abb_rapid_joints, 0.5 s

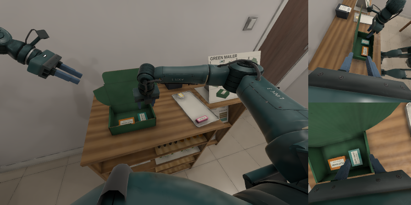R joints 89 28 -93 96 -106 81 -110, 517 -87 111, 26 0 -96, 0 -100 0, 57. L joints 81 38 -55 65 112 -92 -59, 571 179 279, 1 -72 -70, -100 -1 0, 39. Torso joints 364. Base. Head -15 42. Camera 110 -21 499, 72 -19 -67, -26 -97 0
T_ROB_R: MoveAbsJ [88.6,28.3,-93.1,96.4,-105.9,80.8,-110.0], vmax, fine, tool0;
T_ROB_R: g_MoveTo 57.4;
T_ROB_L: MoveAbsJ [81.2,38.2,-54.9,65.1,112.0,-92.2,-59.0], vmax, fine, tool0;
T_ROB_L: g_MoveTo 39.3;
Set_torso [364.4];
Set_base [0.0,0.0,0.0];
Set_head [-15.0,42.1];

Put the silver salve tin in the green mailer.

T_ROB_R: MoveAbsJ [88.0,43.0,-92.6,95.1,-104.5,77.7,-122.5], vmax, fine, tool0;
T_ROB_R: g_MoveTo 60.4;
Set_base [-0.2,-0.1,0.0];
